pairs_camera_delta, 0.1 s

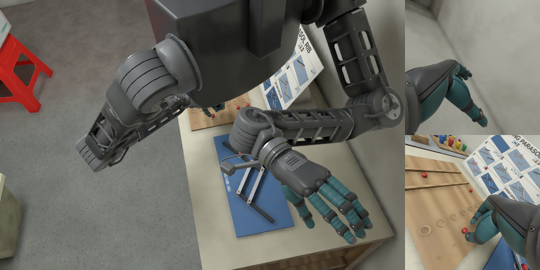R 43 -93 1285, 11 56 82, 77 -57 29, 12, tips 15 27 124, 15 66 126, 7 43 74, -10 40 66. L 207 152 531, 53 85 1, -21 12 97, 96, tips 15 12 123, 21 -106 124, 4 -106 125, -13 -107 122. Base. Camera 1048, -11 -56 -82

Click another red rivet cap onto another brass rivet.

R: position x=+0 y=+2 z=+3 grip=+1 thumb thumb_x=+0 thumb_y=+0 thumb_z=+0 index index_x=+0 index_y=+0 index_z=+0 middle middle_x=+0 middle_y=+0 middle_z=+0 ring ring_x=+0 ring_y=+0 ring_z=+0 | L: position x=+0 y=+0 z=+0
